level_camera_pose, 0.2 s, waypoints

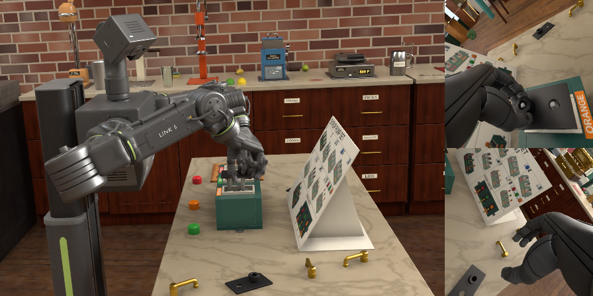R 33 396 1268, 0 100 1, 87 0 50, 41, tips 13 12 105, 20 66 106, 5 66 105, -8 34 55, -18 32 50. L 36 486 1638, -7 100 -1, -44 -2 90, 19, tips 12 -23 104, 20 -55 106, 5 -54 105, -8 -36 47, -19 -35 43. Base. Camera 1448, -1 25 97, 100 5 0
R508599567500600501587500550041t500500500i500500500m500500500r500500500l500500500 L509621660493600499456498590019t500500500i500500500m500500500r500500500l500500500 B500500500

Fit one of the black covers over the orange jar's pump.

R508599567500600500586500550042t500499500l500500499 L509624660494600499456499590004t502486496i499509497m501503499l501501501 B500499500
